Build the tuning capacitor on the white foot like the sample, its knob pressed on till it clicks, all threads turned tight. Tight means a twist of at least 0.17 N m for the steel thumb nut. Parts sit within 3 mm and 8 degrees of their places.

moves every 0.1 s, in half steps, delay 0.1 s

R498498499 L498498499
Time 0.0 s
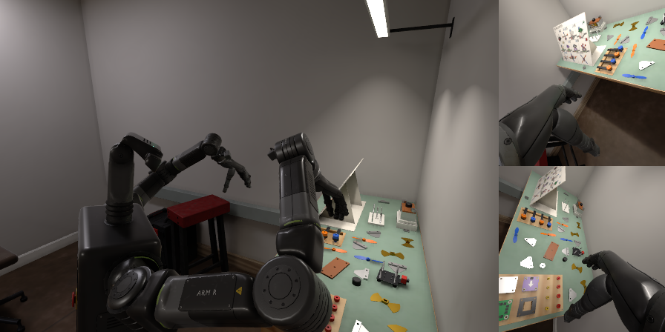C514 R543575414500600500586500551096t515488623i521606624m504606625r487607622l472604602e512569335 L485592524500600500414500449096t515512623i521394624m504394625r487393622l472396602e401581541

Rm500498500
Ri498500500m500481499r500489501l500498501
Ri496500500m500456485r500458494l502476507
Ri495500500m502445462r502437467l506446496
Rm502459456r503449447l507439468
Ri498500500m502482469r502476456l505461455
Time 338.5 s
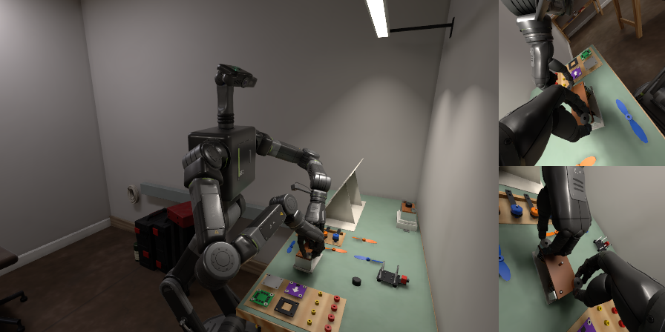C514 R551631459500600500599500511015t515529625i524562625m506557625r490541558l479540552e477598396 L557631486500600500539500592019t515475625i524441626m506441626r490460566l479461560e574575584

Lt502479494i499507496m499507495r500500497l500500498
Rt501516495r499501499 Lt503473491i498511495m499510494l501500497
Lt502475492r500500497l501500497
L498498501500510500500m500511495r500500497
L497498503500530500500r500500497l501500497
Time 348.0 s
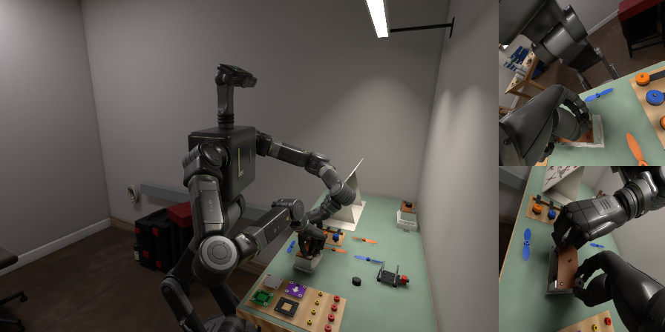C514 R550631460501600500587500548015t516531624i525560625m505562625r490542556l478542551e476591390 L557631487499600500598500478014t520470624i523440625m506443625r490458556l478459551e577573553

L499498504t494469487m500515492r500498499
hold
L501498504501510498500t493466485m498517491
L501498502500526500500
L501498502500532500500m496518490
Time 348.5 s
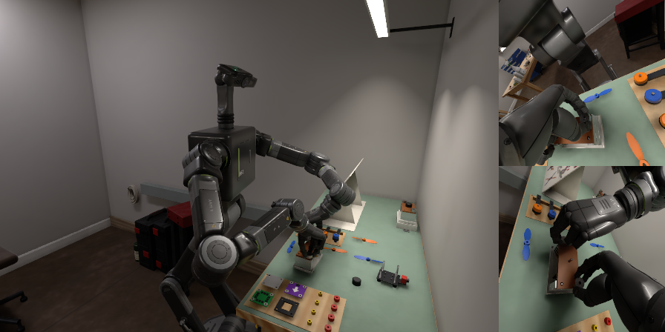C514 R550631460501600499587500548015t516531624i525560625m505562625r490543556l478542551e476591390 L557631487500600500596500472015t518471624i522441625m508441626r490457556l478459551e577573551

hold
L499498502
Lt495467485m504520489
Lt496469486i498513494m505522487
Lt497476491i499509496m505521489
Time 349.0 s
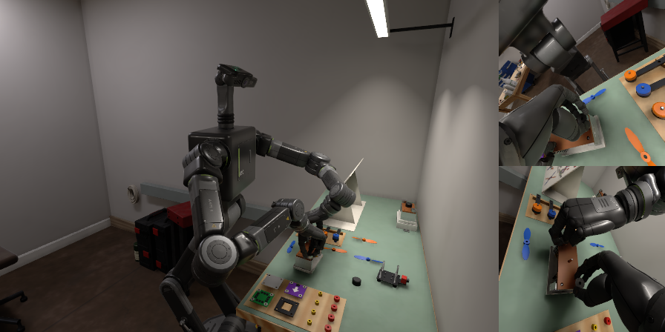C514 R550631459500600499588500548015t515531624i525560625m505561625r490543556l478542551e476591390 L557631488499600501593501463012t515469624i522445624m504439626r490457556l478459551e577573550

L495498494t498491498i500503499m500507498
L496498493498494499500t500499500i500499500m494501500e501494496
L496496493498480499500t499500499i499498500m494500499
L496494493498462499500t499501499i499498500m497499499
L495494494500436500500t499502500i499499500m499499499
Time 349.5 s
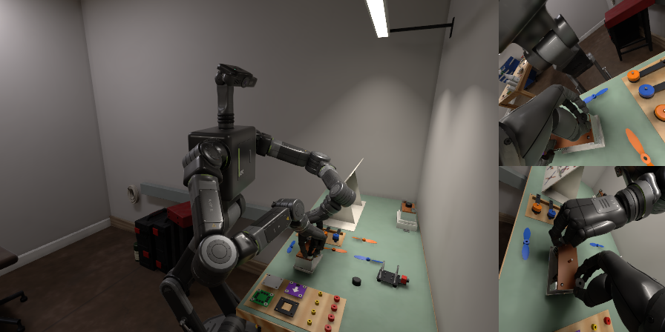C514 R550631459501600499588500548014t515531624i525559625m505562625r490543556l478542551e476590390 L557631487500600500598500478018t515471624i523439625m499438626r490457556l478459551e577572552

L497496495500412500500t499504500i499495500m501495500r500502502l500501501
L500498500498398499500t499504501i500494500m503495500r500501504l500501503e500508592
L501498502498398499500t500502501i500494500m504496500r500502507l501503504
L501498504498416499500i501496500m505498500l501501505
L497502503500436500500t500499500i501499500r500500504
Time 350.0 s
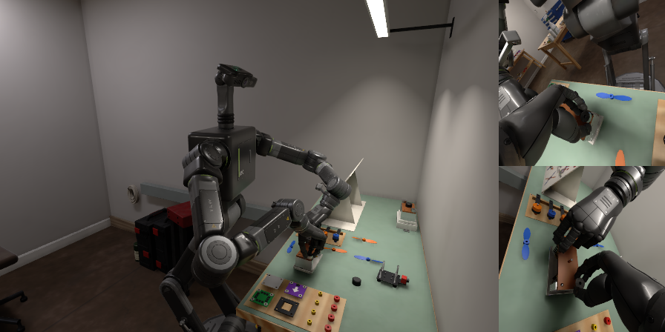C514 R550631459501600499588500548014t515531624i525559625m505562625r490543556l478542551e476591390 L557630486500600500589500546028t515475625i523432625m503433626r490459562l479461555e577574570

L498502501500464500500m503500500r500500502l500500503
Li500501500r500500502
L499498502l500500502
Rt502532486i495483493
Lr500501501
Lt500494500i500504500m500506500r500501501
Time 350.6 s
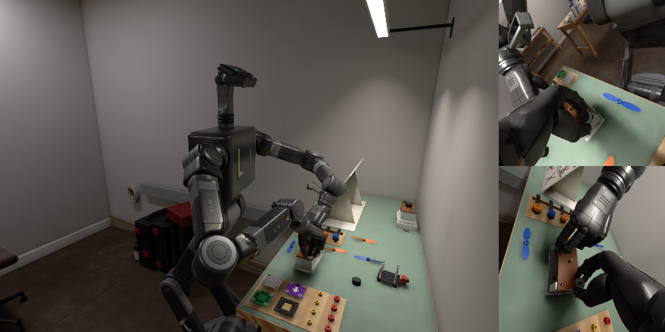C514 R550631459500600499588500548015t514531624i523560625m505562625r490543556l478542551e476591390 L557631486500600500580500559027t515474625i524432625m506433626r490459565l478461559e576575574

Rt503531487i498484494m501486494 L497498503
Lt500494500i500505500m500506500
Lt500500499i500505500m500501499
R499498504500508500500 Lt500500499i500505500
R498498506500524500500 Lt501491498i499502499m500505498
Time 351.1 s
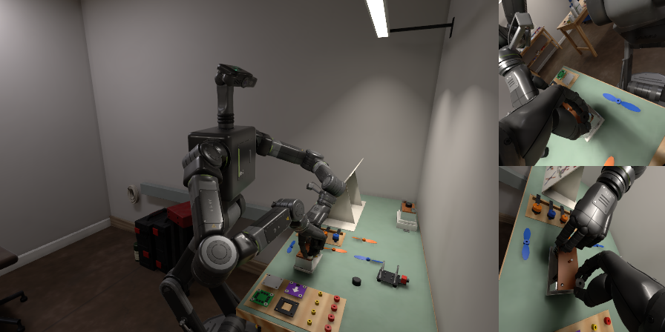C514 R550631459501600499588500548015t514531624i523560625m507562625r490543556l478542551e476591390 L557631486500600500581500559020t515472625i524437626m506437626r490460566l478461559e576575574

R498498506500538500500 Lt502479494i499506497m500510496r500500498l501500498
R499498504500546500500 Lt503474491i498509496m500512495r500500497
R499498504500546500500 Lt502476492l501500497
R499498502500548500500t507530488i497486494 L498498501m499512495r500500497
R499498502500538500500 Lr500500497l501500498
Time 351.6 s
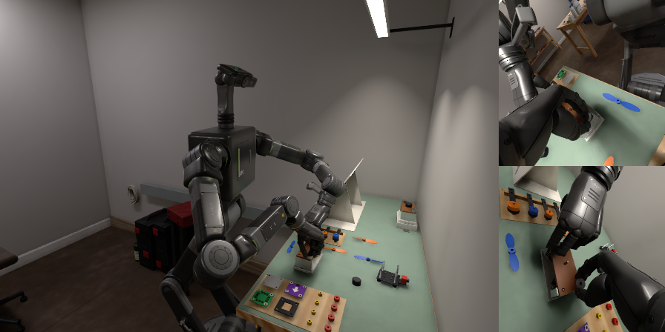C514 R550631460500600500598500519014t509532623i523558625m507564626r490543556l478542551e477598396 L557631486500600500581500559016t515469624i524438625m507438625r490460563l479461556e576575574

R500498500500522500500t511526490i498489495m498485493 Ll500500498
Rt512529488i498488495m498483492 Lr500500497l500500498
Rt513529488
Rt513530488m499482492 Lr500499497l500499498
Rt514530488
hold
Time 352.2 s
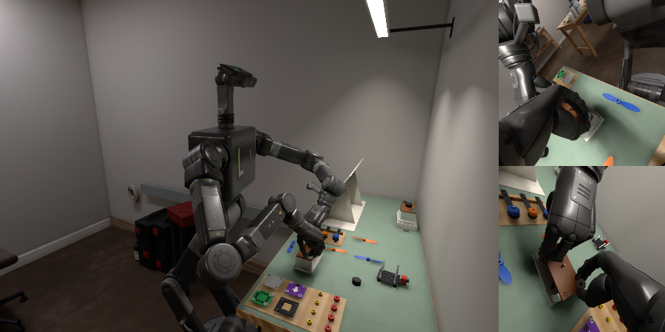C514 R550631460500600500600500506014t509532624i523557624m508564626r490543556l478542551e478600398 L557631486500600500581500559016t515469624i523438625m506438625r490459558l479460552e576575574

Lr500499498l500499499
Rt514530487 L496498499
hold
Lr499498499l500499499
Lt502474491i499511497m500513495
Rt514531487 Lt502471489i498512496m500515494
R498498499500504500500 Lt503469487i498514495m500516493
R498498499500514500500
R498498499500526500500e512514516 Li498513495
R498498499500534500500
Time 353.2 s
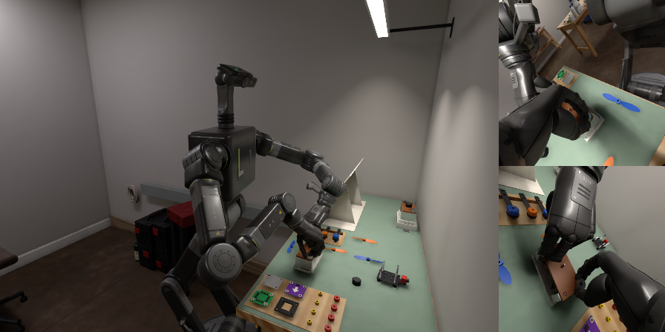C514 R550631460500600500600500502014t513531624i523557624m508564626r490543556l478542551e478601399 L557631486500600500581500559016t515469625i524439625m507438626r490457556l478458551e576575574

R498498499500536500500
R498498499500526500500t513531486m497481491
Rt504526488i498492496m497481490
Rt494516493i499489496m499491496 Lm498518491
Rt494514494m500498500 Lt505473489i498511496m498517492
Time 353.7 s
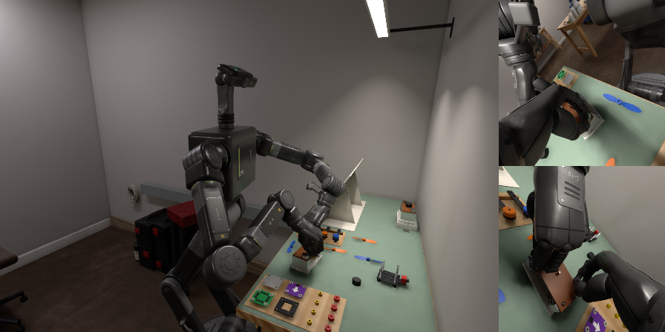C514 R551631460501600500598499482000t525548619i522556624m505549619r490543556l478542551e480604403 L557631486500600500581500559016t513468624i524439625m508437626r490457556l478458551e576575574

Lt505474490i498510496m498516493
R494496505t495510495i498489495m500500501r500500501l500500501 Lt505470487i497513495m498518491
R494488505t494497501i499498499m501508503r501498503l501498502
R497482503t493482504i500509500m501517504r501497505l501499504 Lt506470487m499518492
R499480502t494476505i500512501m501519504r500498509l501498504
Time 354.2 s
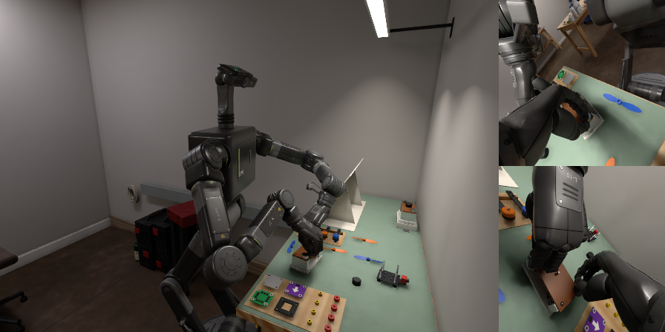C514 R550630460500600500598500482000t520547620i524557625m506553622r490542558l478541552e481604403 L557631486500600500581500559015t513468624i524439625m506437625r490457556l478458551e576575574

R498484501500490500500l500499503
R493488502500476500500
R491494502500460500500i500502500r500500502l500500502
R490498499500448500500t500499500
R488498499500442500500
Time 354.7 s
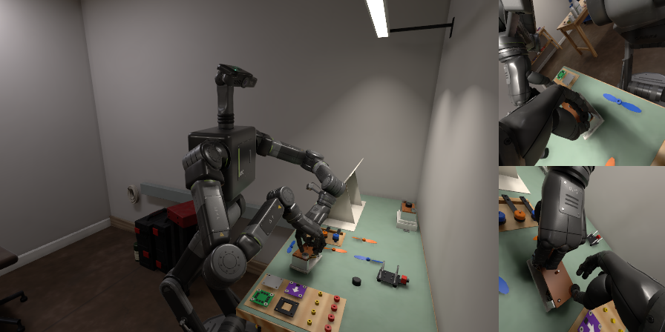C514 R549627460500600500600500505030t515524624i524569625m506570625r490540566l478540557e479599397 L557631486500600500581500559015t514468624i524439625m507437626r490457556l478458551e576575574

R488498499500444500500l500500502
R489498501500452500500
R491498502500466500500
R495498503500480500500
Rl501499501
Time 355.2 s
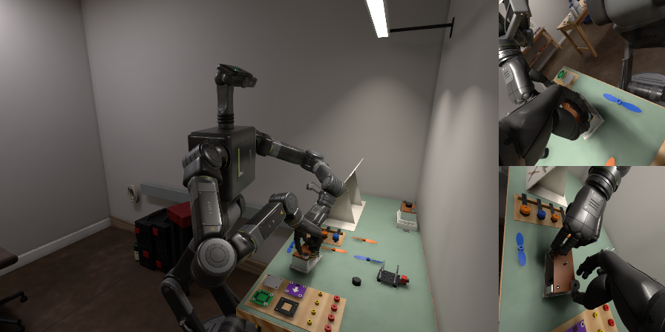C514 R547627459500600499592500538030t515524624i524569625m506570625r490540566l478540559e475592391 L557631486500600500581500559015t514468624i524439625m507437626r490457556l478458551e576575574

R499498502
Lt507470487
hold
R498500501t500502500i500499500m500498500
R498506501t500505499i500498499r500500499l500500499
R497514503t500501500i500499500l500501500e495498496
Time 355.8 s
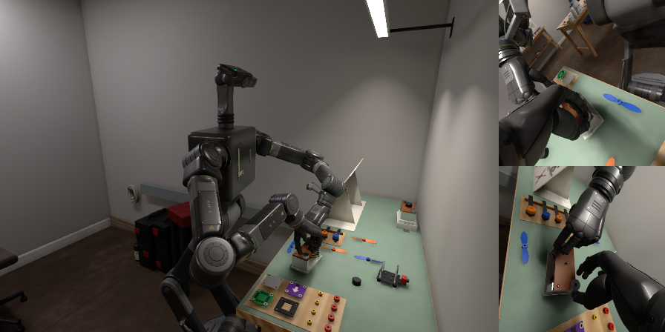C514 R547628459500600500592500539026t515527624i524568625m506568625r490540566l479539559e474592391 L557631486500600500581500559015t514468624i524439625m507437626r490457556l478458551e576575574

R497516503t500504500i500497500m500498500l500500499
R499514502t500499500i500500501m500500501l500500501
R499510502t500499500
R499508504i500501500m500501500r500500501
hold
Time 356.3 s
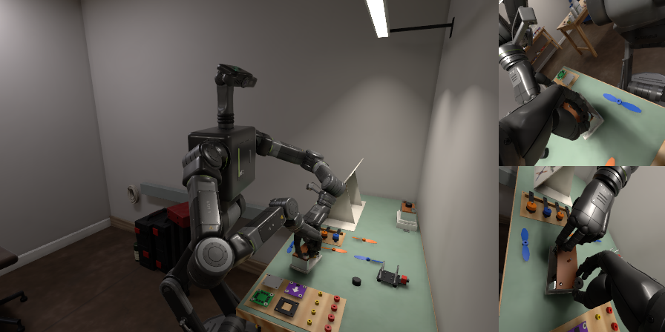C514 R547632459500600500592500539026t515526624i524567626m506568626r490540566l479539560e473592391 L557631486500600500581500559015t514468624i524439625m507437626r490457556l478458551e576575574

hold
R498498501l500500499
hold
Ri500501500 Lt508470487m498519491
Rt500504500i500495500m500495500
hold
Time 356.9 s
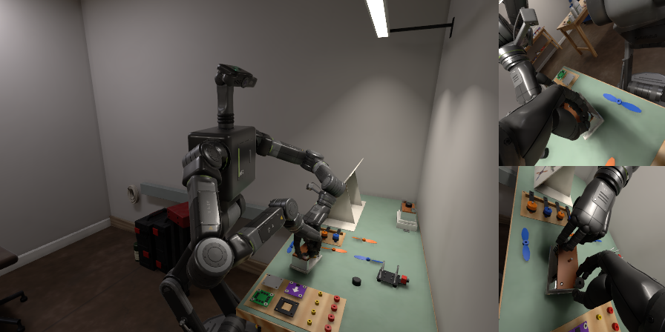C514 R547632459500600500592500539025t515527624i524567625m506567625r490540566l478539559e473592391 L557631486500600500581500559014t516468624i524438625m505439625r490457556l478458551e576575574

Ri500495500m500495500 Li497515495m501515493
Rt500499500i500495500m500495500
R499500502500502500500t500503499i499497499m500498499r500500499 Lt504471488i497516494
Rt501514496i498493498m500493497r500500497l501500498
R498500501500508500500t502524492i498489496m499490495
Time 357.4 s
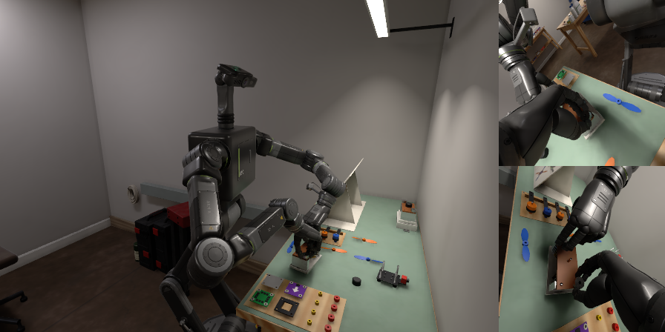C514 R547632459500600500592500538018t515530624i524562625m507562625r490540565l479539558e473593391 L557631486500600500581500559014t518467624i525437625m506439625r490457556l478458551e576575574

R498498499500520500500t503526491i498488496m499489495r500500497l501501497
R498498499500532500500i498487495m499488494r500500497 Lt502471488
R500498500500538500500i498486495m500487494r500500497l501500498
R500498500498538499500r500500497l500500498
R498498499498538499500t503524491r500500497l500500498
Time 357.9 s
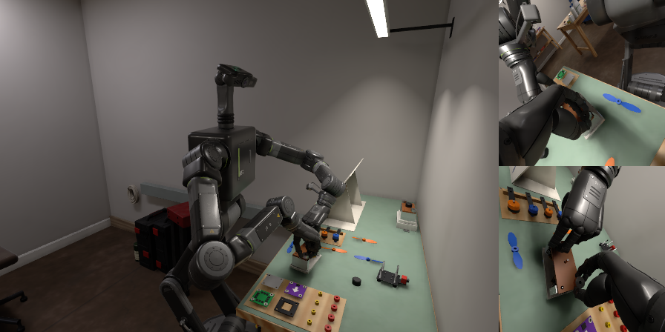C514 R547632459500600500599500516016t514531624i525561625m507563625r490540561l479540555e474597395 L557631486500600500581500559014t518467624i525437625m506439625r490457556l478458551e576575574

R498498499500532500500
R498498499500520500500t505525491i497488496r500501497l500501498 Lt501471488
hold
hold
Rt507524491m498486494r499501499l500501498
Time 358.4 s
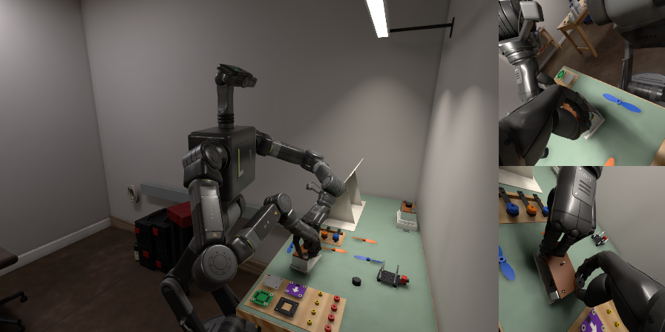C514 R547632459500600500600500502015t513531624i525561625m507563625r490541557l479541552e475601398 L557631486500600500581500559014t518467624i525437625m506439625r490457556l478458551e576575574

hold
R500498500500502500500 Lt500471488
R500498500500512500500r500501499
R500498500500526500500
R500498500500534500500
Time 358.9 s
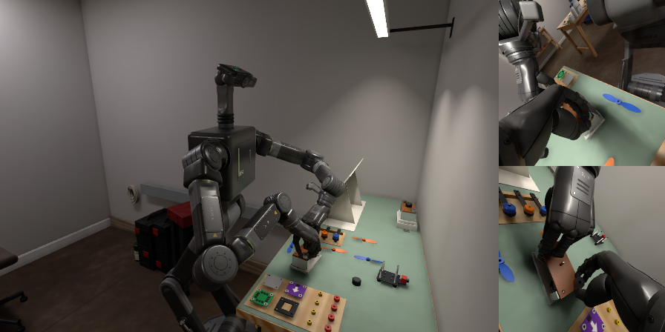C514 R547632459500600500600500491014t514531624i525561625m505561625r490542556l478542551e475603399 L557631486500600500581500559014t517468624i525437625m506439625r490457556l478458551e576575574

R500498500500534500500
R500498500498524499500
Rt507525490i496487495m500489495r500501500
hold
hold
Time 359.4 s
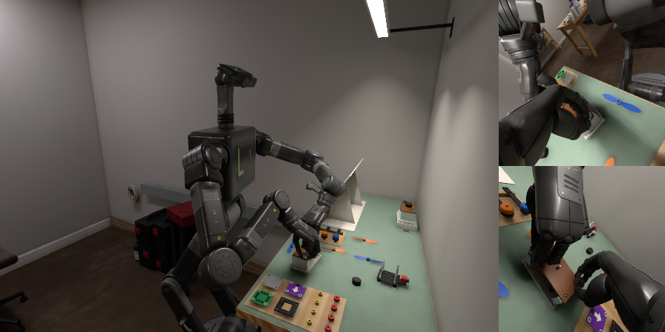C514 R547632460501600500597499478014t514532624i524561625m505561625r490543556l478542551e477606404 L557631486500600500580500559014t517468624i525437625m506439625r490457556l478458551e576575574

R499498498500514500500
R499498498500530500500
R500498500500540500500
R500498500500538500500e523520534 Lt500471488
R499498498500526500500
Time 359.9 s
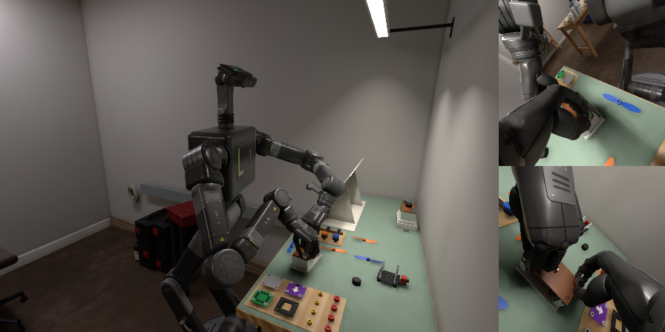C514 R547632460501600500591499458014t514532624i524561625m505561625r490543556l478542551e480610410 L557631486500600500580500559014t516467624i525437625m506439625r490457556l478458551e576575574

R499498498
hold
hold
R499498496498512501500
R499498496498524501500
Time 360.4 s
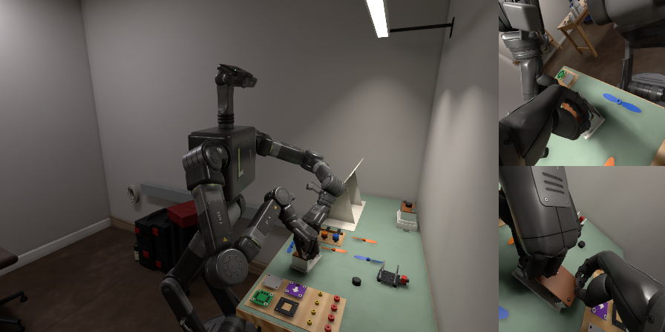C514 R547632460501600500588500452014t513532624i524561625m505561625r490543556l478542551e481611411 L557631486500600500580500559015t516468624i525438625m506439626r490457556l478458551e576575574

R499498498500532500500
R499498498500532500500e493538560
R497498495500522500500t511525491i497487495e484538556
hold
hold
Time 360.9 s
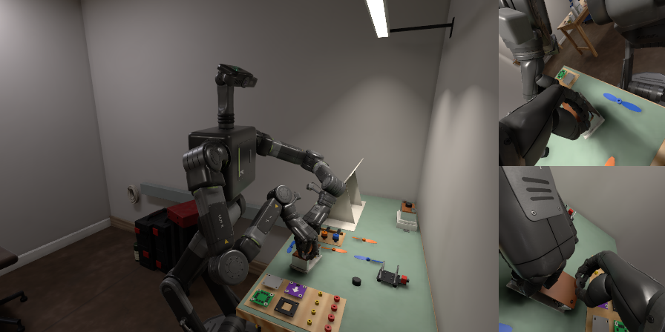C514 R547632460501600501577500436014t511531624i524560625m505561625r490543556l478542551e481618421 L557631486500600500580500560015t515467624i525438625m506438626r490457556l478458551e576575574

hold
R499498498498500501500t510520493i498490496m500491496
R499498498498494501500t503507498i499497499m500497499
R499496498498482499500t500499500i500501500m500501500
R499496498500464500500t500499500m500502500
R498496499500438500500t500499500i500502500m500503500
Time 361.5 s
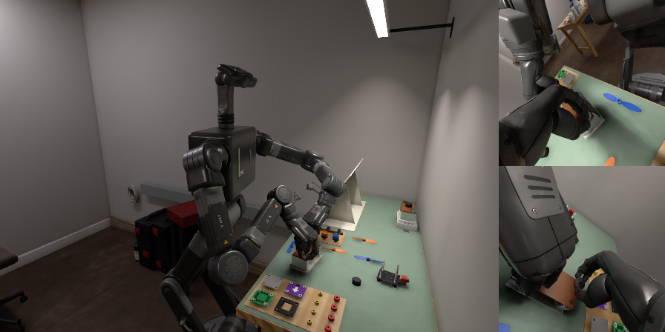C514 R547632459500600500581500441018t511528624i524562625m505561625r490543556l478542551e480617419 L557631486500600500580500559015t515467624i525438625m506438626r490457556l478458551e576575574

R498496501500414500500t500499500i500502500m500503500
R498496501500402500500t500498499i500503499m500503500
R498496501500402500500i500503500e465428406
R499498504502416499500t500499500m500502500r500499502l500499501
R499500504502436499500t502500501l500499503
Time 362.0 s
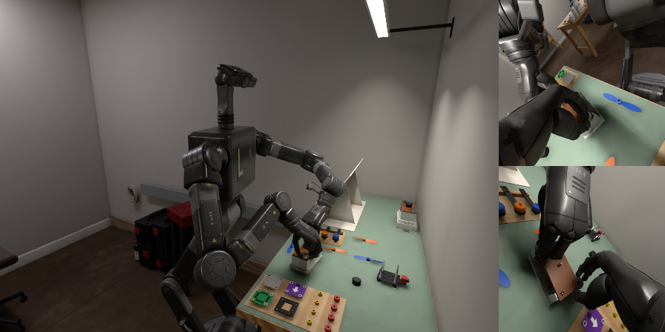C514 R547631459500600499600500505024t511526623i524565625m505566625r490543556l478541551e472603400 L557631486500600500580500559015t515468624i525438625m506439626r490457556l478458551e576575574

R498500506502462499500t503500501i500501500m501501500r500498506l501498506
Rr500499504
R497498503
Rt501500500r500500502l500500502
Rl500500502
